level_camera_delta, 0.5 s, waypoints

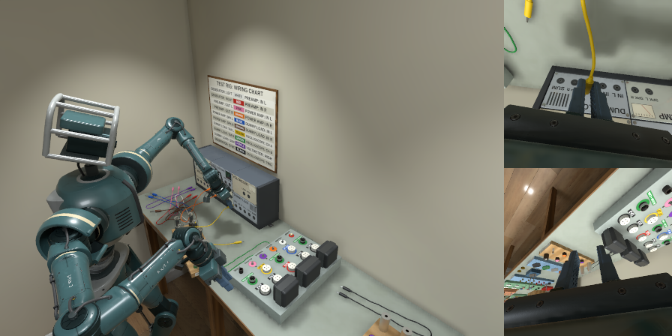R -88 714 673, 49 87 8, -16 0 99, 29. L -130 843 1291, 35 91 22, -53 0 85, 10. Base. Camera 1779, -1 44 90, 100 2 0

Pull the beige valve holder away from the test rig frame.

R501500499 L534557512500485498490 B500500501
